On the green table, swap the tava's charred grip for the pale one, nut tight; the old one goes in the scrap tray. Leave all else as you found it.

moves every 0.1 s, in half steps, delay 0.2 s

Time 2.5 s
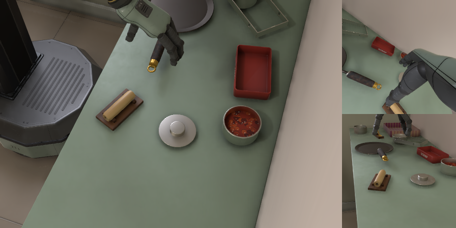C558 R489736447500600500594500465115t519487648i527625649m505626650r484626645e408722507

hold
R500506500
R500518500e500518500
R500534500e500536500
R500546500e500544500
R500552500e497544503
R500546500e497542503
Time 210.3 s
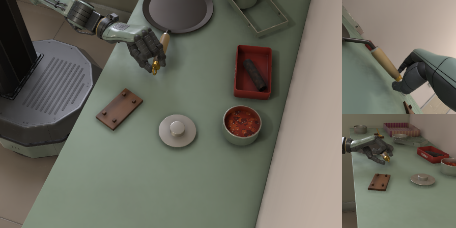C558 R488769457554563445568428485018t520530648i520581650m508553589r487549580e372763547

Rt500503500i500494500
Rt500503500i500497500
Rt500503500i500500499
Ri501494499
Rt501511497i503484496m500499498r500500498
Rt502520494i504475492m500500496r500500496
Rt502524492i504473489m500500496
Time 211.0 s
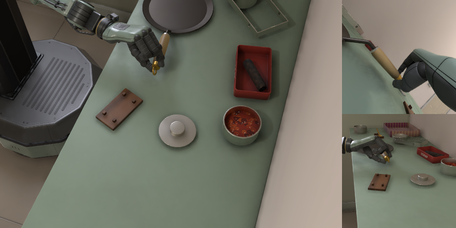C558 R489769457554563445568428485010t520536649i521575650m508553589r487549580e372763547

Rt502524492i505473489m500500496r500500497
Rm500500496r500500497
Rm500500496r500500497
Ri500473489m500500496r500500497
R503502503m500500496r500501497
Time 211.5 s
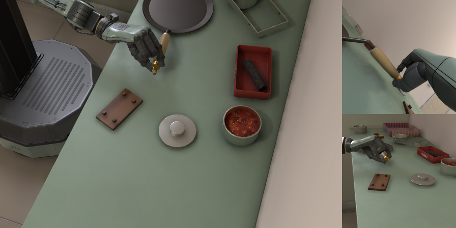C558 R488768456554563444567428485007t522537648i527573651m508553582r487549574e372763547

R503502503499498504500
R504500501500498511500t501524492m500501497r500501497
R506498503504498521500
R507498501507500535500
R508498500510500544500r499502498
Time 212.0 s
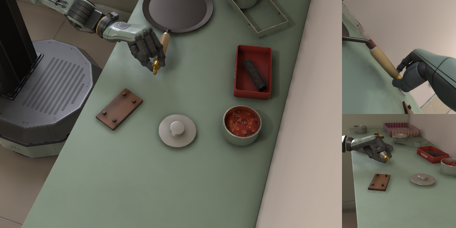C558 R489768456552565445570430484007t522537648i527573651m508553577r487550570e372763546

R508498500510500547500
R510498499510500547500
R508500497510498550500t503523492
R508500497511498554500
R510502499513500555500
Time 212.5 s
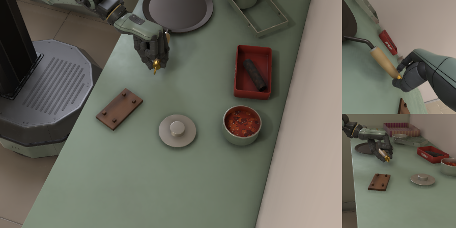C558 R489768456520585452592467479007t522537648i527573651m508554576r486552567e385761537

R510502499513500555500
R510504499511498554500
R510504499513498552500
R510504499513500552500
R510506499511500551500
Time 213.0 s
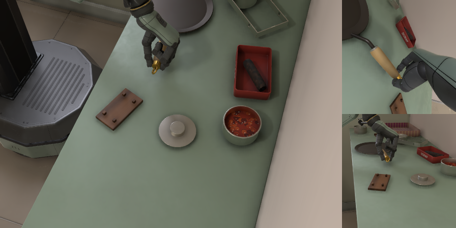C558 R490768456479589461597513478007t523537648i527573651m508554576r486552567e409750523

R510506499510500547500t504524492i499472489
R508506500510500544500
R507508501510498538500
R506508503508498531500i492472487
R504506504508498528500
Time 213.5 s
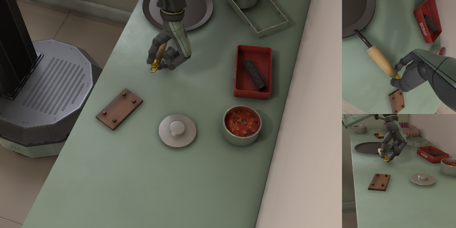C558 R490768456439574470579558481008t528535649i535571651m508554576r486552567e430733515

R504504499507498527500i495474488
R506502494506498523500t504527491i502477490
R504500496504500518500
R501498499503500514500
hold
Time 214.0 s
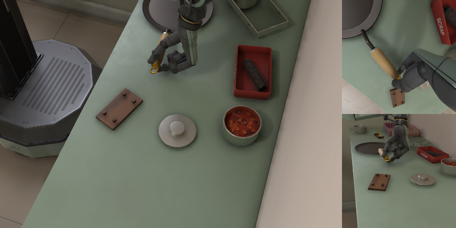C558 R491770456420554474558580487008t522535649i521571650m508554576r486552567e443717511

hold
hold
hold
Rt504523493i503480493
Rt502510498i501491498
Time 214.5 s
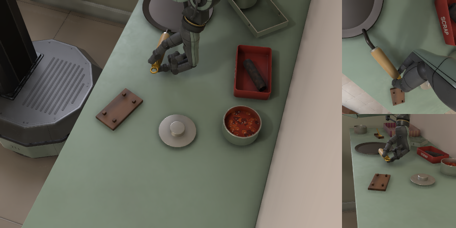C558 R491769456418551475555583488008t522536649i521572650m508554576r486552567e446711509

Rt500499500i500500499
R499498499i500500499
R499498499497502492500t500499500
R497496500496502484500t500499500i500499500
R496496501494500477500t500498500i500501500
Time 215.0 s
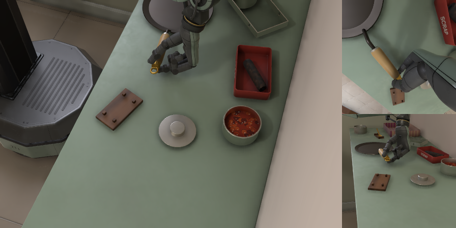C558 R491769456418552475556582488011t522534649i521575650m508554576r486552567e446711509

R496496501493500473500t500494500i499506500m500500502r500499502
R494496500493500473500t499493499i499510499m500497505r500499506
R494498500496500473500t498497500i499508500m500499509r500499506
R494498500494500469500t498500500i499503500m500501506r500499506
R494496500492500463500i500499500m500500504r501499506
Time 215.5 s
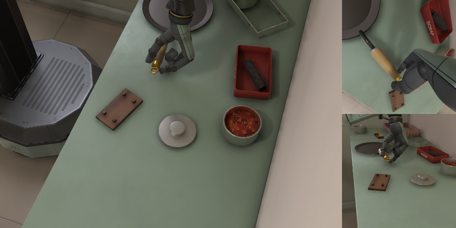C558 R491769456431566472572568484019t522529649i520580650m508553578r486551570e436726513

R493496501492500460500m499500503r501498505
R490498501490500456500i500499500r500498504
R490498501490500450500m500500503r500499502
R489498503489500446500m500500503
R487500501487502442500
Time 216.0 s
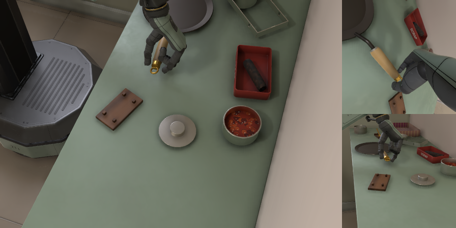C558 R490768456463586465593532479020t520529649i520584650m508552587r486548579e420742518

R489502503487500442500
R489502503487500445500
R490504501489500446500
R492506500489500449500
R492508500489500452500
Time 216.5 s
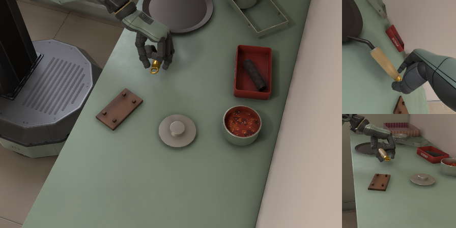C558 R489768457510588454595478478020t520529649i520584650m508552589r487548580e394757531

R493508501490500453500
R493508501490500453500
R493510501492500458500
R494510500493500467500
R497506497496500482500
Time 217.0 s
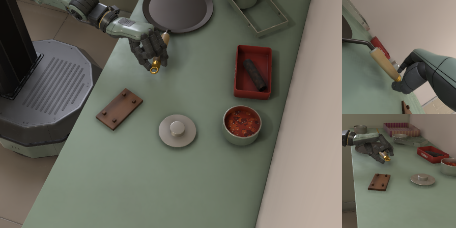C558 R489768457546571446576437483020t520529649i520584650m508552589r487548580e375762544

R500504497499500493500
hold
hold
hold
hold
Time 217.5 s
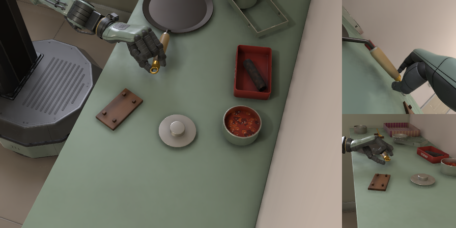C558 R488769457554563445568428484020t520529649i520584650m508552589r487548580e372763547

hold
hold
hold
R500500503t500502500i500498500
R499500504499502499500t500505500i501495500
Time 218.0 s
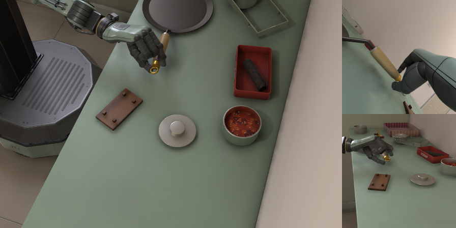C558 R489769457554563445568428484020t520529649i520584650m508552589r487548580e372763547

Ri501494500
Rt499505500i500494500
Rt499504500i500495500
Rt500504500i501494500
Rt500499500i500497500
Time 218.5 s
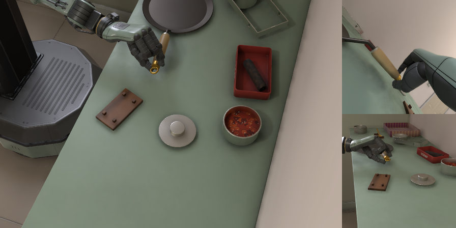C558 R488769457554563444567428484011t519534649i521577650m508552589r487548580e371763547

R501500499501500501500t501509497i501491497m500500499r500500499
R503500500503498508500t502519494i503482493m500500496r500500496
R504498501503498517500t502526491i504476490
R506496500506500528500i504477491m500500496r500500496
R507496499508500540500m500500496r500500497
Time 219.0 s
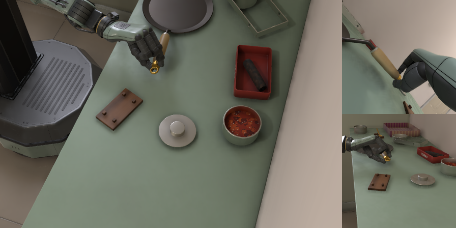C558 R489769457552566445571431484007t520536648i521573650m508552587r487548577e372763547

R507494499510502547500m500500496r500500497
R507496499510502547500m500500496r500501497
R508496497510500547500
R510496499511500551500m500500496r500501497
R510498499513500552500
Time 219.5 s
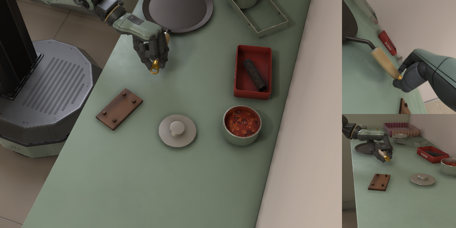C558 R489769457522584451591464479007t520537648i521573650m508553581r487549572e383761538

R510500499513500552500m500501497r500501497
R510500499511500554500
R510500499513500555500
R510502499514500554500t503524492m500501499r500501499
R510502499513500552500
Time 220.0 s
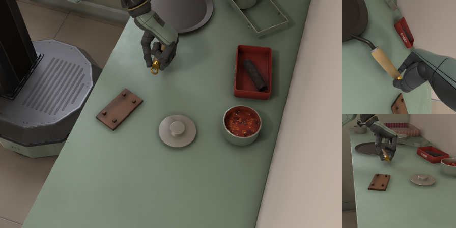C558 R490769457482590460597509477007t520537648i521573649m508553577r487550568e406752525

R510502499513500550500
R508504500510500544500
R508504500508498540500
R506504500507498535500
R506502500507500530500
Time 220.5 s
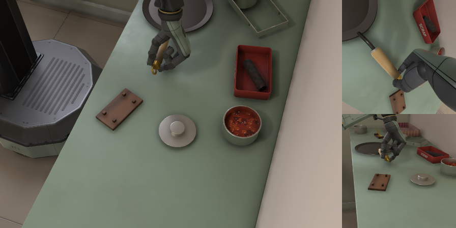C558 R490769457441575470581555481008t520537648i521573649m508554576r487551567e429734515

R506502500507500527500
R504502501506500525500
R503502500504500521500
R501502501504500516500
R501500501503498508500
